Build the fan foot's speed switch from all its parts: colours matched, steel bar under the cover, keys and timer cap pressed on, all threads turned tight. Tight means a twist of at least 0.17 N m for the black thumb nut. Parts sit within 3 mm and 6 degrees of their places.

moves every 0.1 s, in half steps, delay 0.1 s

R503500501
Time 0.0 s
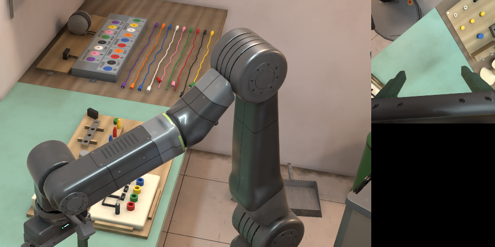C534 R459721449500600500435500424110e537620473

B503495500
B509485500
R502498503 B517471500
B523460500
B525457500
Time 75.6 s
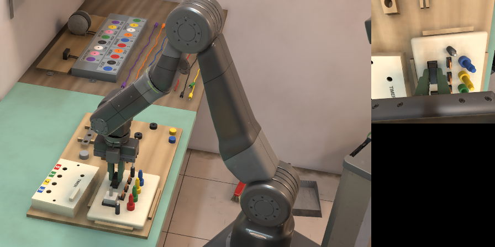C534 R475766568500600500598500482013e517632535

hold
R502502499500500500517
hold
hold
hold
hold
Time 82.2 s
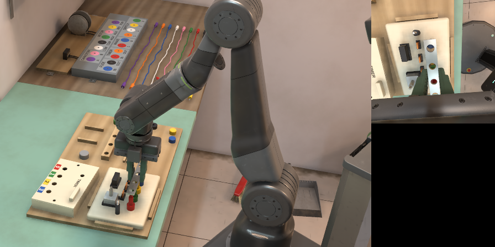C534 R490755557500600500598500482020e535622525

R500506500
R501512502
R501518502
R500522500
R500526500
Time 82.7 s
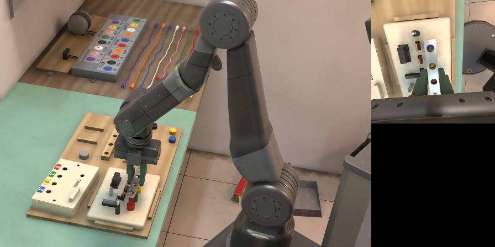C534 R490758557500600500598500482020e533623526

R502530499
R502532499
R502530499
R502518499
hold
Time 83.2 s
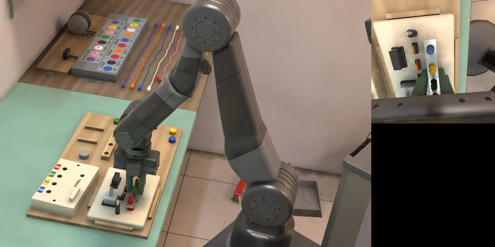C534 R490766557500600500598500482021e525626529

hold
R501500502500500500510
R501500502500500500507
hold
R502500499
R502486499
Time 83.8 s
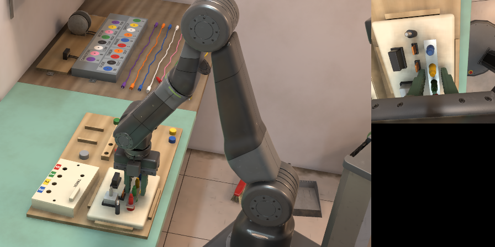C534 R490767557500600500598500482028e524627529

R502464499
R497438499
R487414498
R466418496500502500500
R432444492500504500500
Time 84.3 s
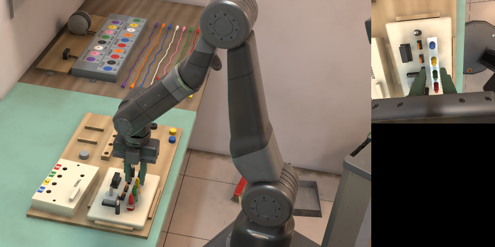C534 R488754557500600500598500482027e535622525

R405478489500506500500
R393504489500506500500
R393522489500506500500
R397536489498508501500
R420544492
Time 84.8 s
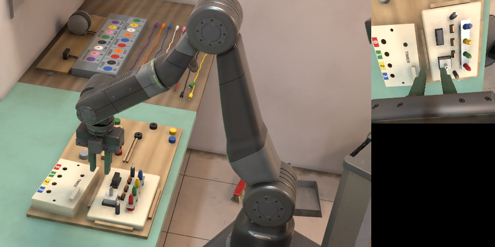C534 R464749554500600501597500477027e524626524

R454544496
R482532496501502502500
R496514497
hold
hold
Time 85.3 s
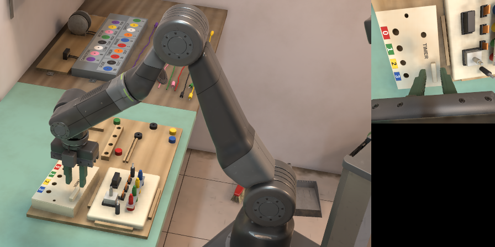C534 R451758552500600500597500474027e510634525

hold
R503514501
R504528500
R503532501
R503526501
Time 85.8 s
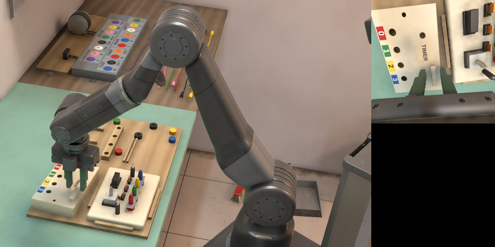C534 R451763552500600500597500474027e507636526

R503514501
hold
hold
R502498499500498500473
hold
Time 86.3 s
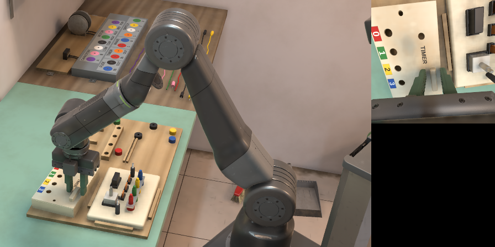C534 R451765552500600500597500475027e506637526

hold
hold
hold
hold
R503494501
R503474501
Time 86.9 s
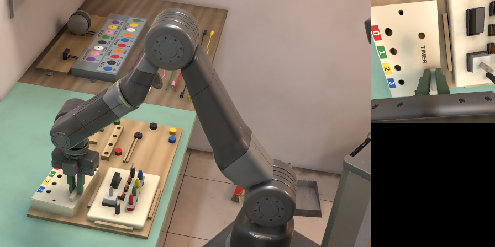C534 R451765552500600500597500475011e506637526

R503452501
R504436500
R505430502500504500500
R506442503500520500500
R510460506500540500500
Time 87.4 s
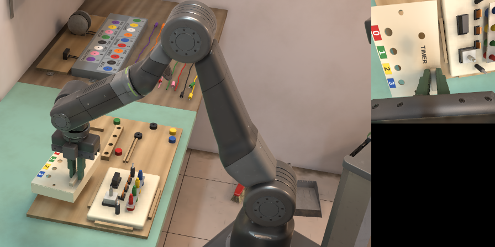C534 R452751553500600500596500472011e514632525

R514470508500568500500
R518472511500592500500
R524476514500604500500
R527480515501608502500
R528486517501610502500
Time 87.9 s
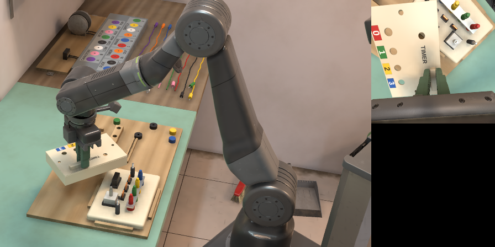C534 R457743556500600500539500408011e523627525

R528490517500610500500
R529492518500610500500
R530496517502610499500
R530498517502608499500
R529498518500608500500
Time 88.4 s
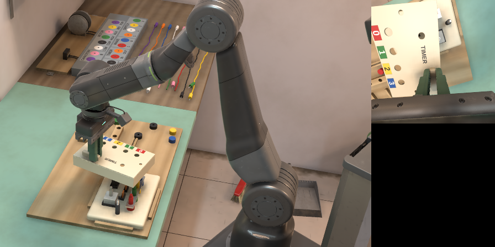C534 R464742561500600500440500420011e527625526

R530500517500610500500
R530502517500608500500
R530502517500600500500
R528504517500588500500
R524510514500558500500
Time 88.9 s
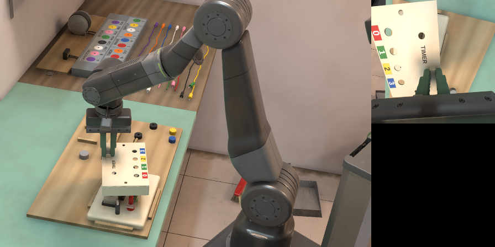C534 R471743566500600500400500497011e530624528

R519516510500528500500
R512512505501512497500
hold
R500498500500500500500
hold
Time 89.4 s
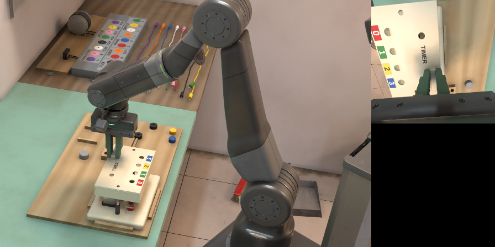C534 R474746567501600500402501518011e530624529

R502500499
R502514499
R503530501498500501500
R503536501
R502534499
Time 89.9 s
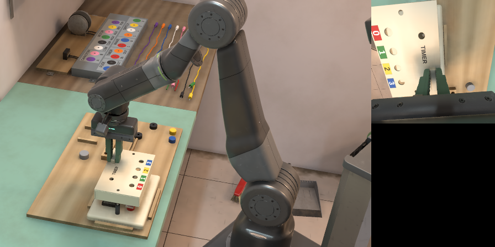C534 R474750568500600500402500518011e528625530

R502528499
R502522499
R502518499
R502518499
R502518499
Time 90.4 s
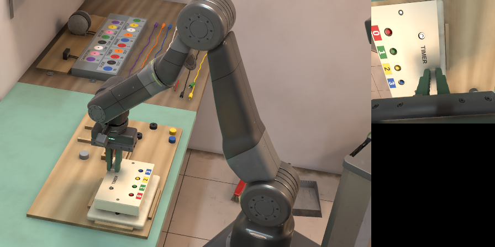C534 R474758568500600500402500518011e522629533

R502516499
R502510499
hold
hold
R502502499500500500524
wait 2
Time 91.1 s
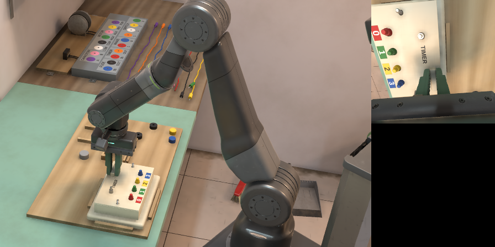C534 R474760568500600500402500518011e520629533

hold
hold
hold
R503486501
R503466501
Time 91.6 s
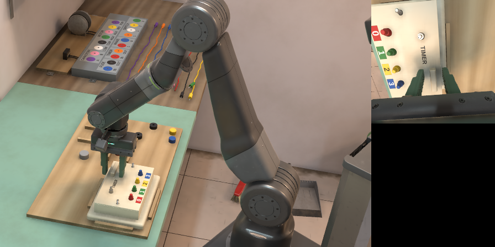C534 R474761568500600499402500518035e520630533

R505452509500494500500
R508448527500482500500
R512462550500458500500
R517488571500428500500
R520508581500406500500
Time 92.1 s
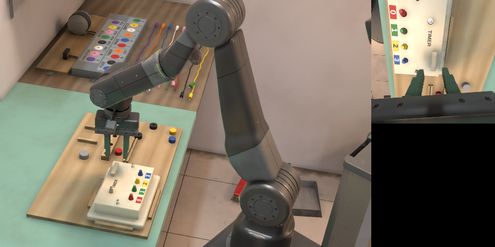C534 R476750578500600499401500485035e527627536

R520518581500396500500
R520522581500392500500
R520522581501392502500
R519522579501392502500
R519522579502392499500
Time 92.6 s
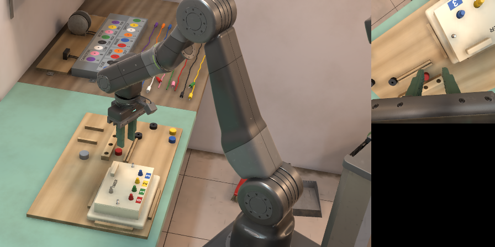C534 R480755598500600499450499413035e523631547

R519522579502392499500
R519522579501392502500
R519522579501394502500
R519522579501396502500
R518520570500414500500
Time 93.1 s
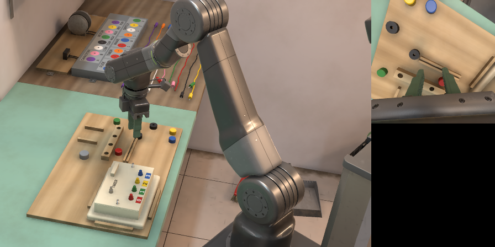C534 R485762621500600499547500412035e521639561

R514516554502442499500
R510508534503470501500
R505502513501488502500
hold
hold
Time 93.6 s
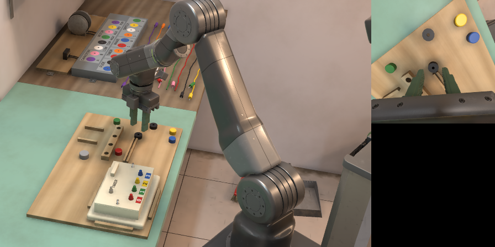C534 R487765631500600499577500436035e520645570

hold
hold
hold
R500498496
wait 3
R499508498500488500500
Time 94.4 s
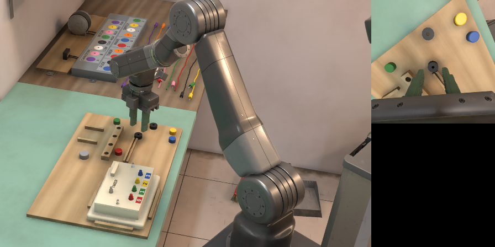C534 R487765631500600500577500436035e520645570

R499518498500474500500
R500524500502466499500
R502526499502468499500
R501524497500480500500
R501522497
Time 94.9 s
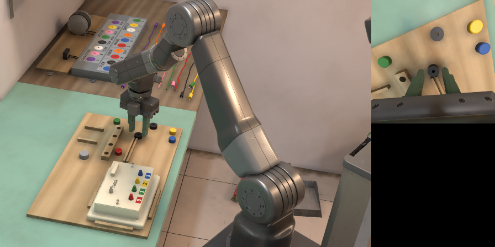C534 R487772631500600500590500457035e518648572

R502512499
hold
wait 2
R499498498500500500465
hold
hold
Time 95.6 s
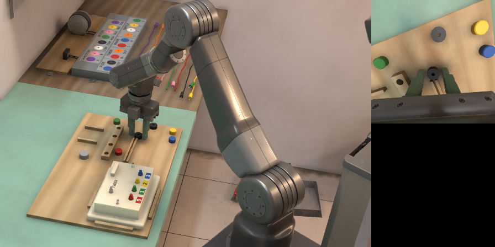C534 R487773631500600500590500457035e517649573

hold
hold
hold
R502486499
R502464499
R501438490500498500500
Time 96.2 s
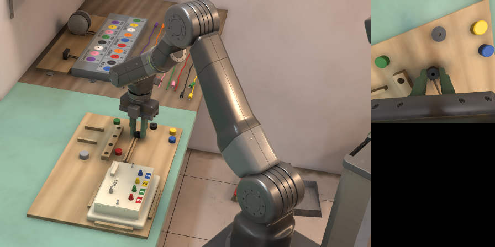C534 R487771631500600500590500457023e517649573

R498416476500494500500
R496416452500482500500
R495440421500466500500
R492466399500452500500
R489484389500442500500
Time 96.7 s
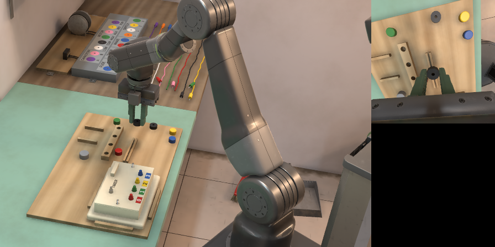C534 R486753618500600500597500475023e524637560

R489492389500438500500
R490496389498438501500
R490496389498438501500
R490496389498438501500
R490496389499438498500
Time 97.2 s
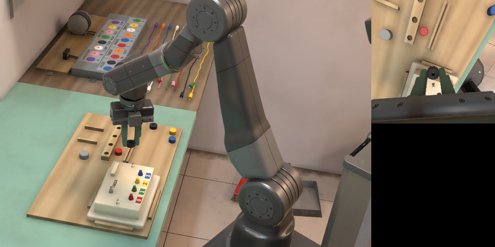C534 R483752587500600500594500533023e528628542

R490496389500438500500
R490496389498438501500
R490494389498440501500
R491498390498442501500
R491502390498444501500
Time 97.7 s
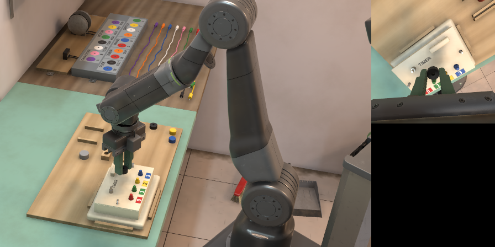C534 R481751557500600501560500580023e533623526

R492508408498456501500
R494516437499476498500
R497516465499490498500
R498508488
hold
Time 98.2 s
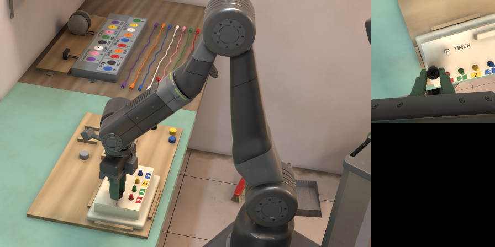C534 R479754538501600500535499594023e532623518

hold
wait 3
R503500501
R504500503
hold
R501500502
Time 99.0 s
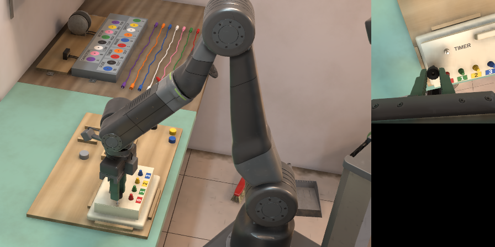C534 R479754539500600500535500594023e532623518

R500500500
hold
R502506499
R504512500
R503516501
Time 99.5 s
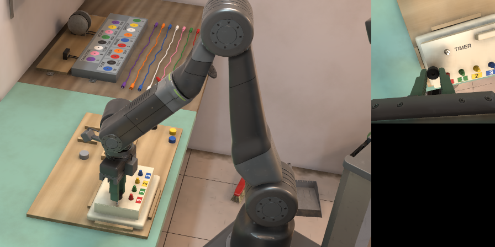C534 R479755539501600500535500594023e532623518

R500516500
R502518499
R503516501
R503510501
hold
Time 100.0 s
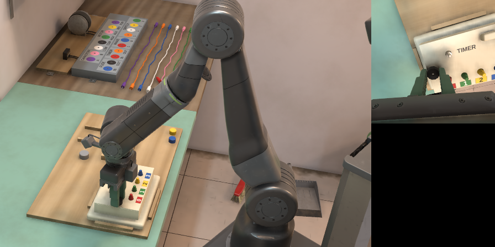C534 R479759539500600500535500594023e527624518

hold
R503504501500546500500
R503504501500594500500
R501504502500612500500
R501504502500614500500
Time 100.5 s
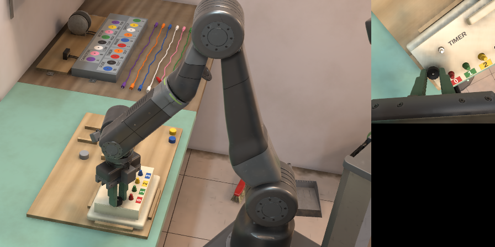C534 R479759539500600500572500569023e527624518

R503502501501614502500
R503502501501614502500
R503502501500614500500
R503502501500614500500
R503502501500614500500
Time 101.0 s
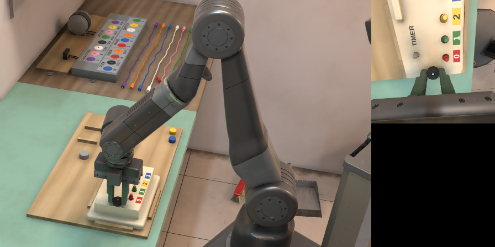C534 R479759539500600500595500470023e528624518

R503502501500614500500
R503502501500614500500
R503502501500614500500
R503502501500614500500
R503502501500614500500
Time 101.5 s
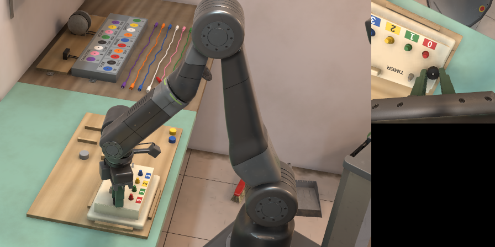C534 R479759539500600500510500400023e527624518

R503502501500614500500
R503502501500614500500
R503502501500614500500
R503502501500614500500
R503502501500614500500
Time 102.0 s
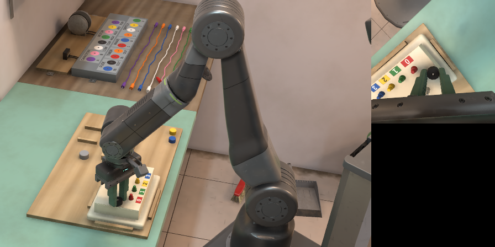C534 R479760539500600500424500435023e527624519

R503502501500614500500
R502502499500614500500
R502502499500612500500
R502502499500612500500
R503502501500606500500
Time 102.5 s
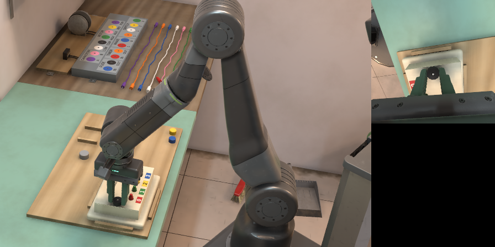C534 R479760539500600500410500544023e527624518

R503502501500568500500
hold
hold
hold
R502502499500502500510
hold
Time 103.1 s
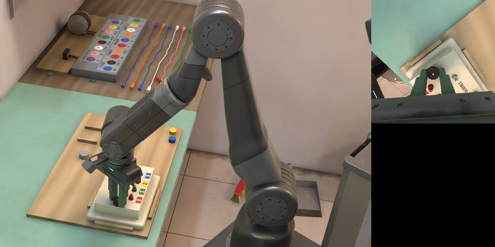C534 R479760539500600500427500569023e527624518

hold
hold
hold
hold
R501498502500474500500
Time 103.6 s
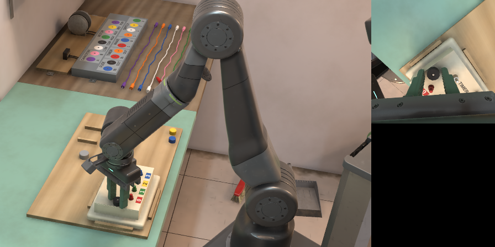C534 R479760539500600500428500569033e527625518

R501498502500428500500
R503498501500398500500
R502500499500388500500
R502500499500388500500
R501498502500388500500
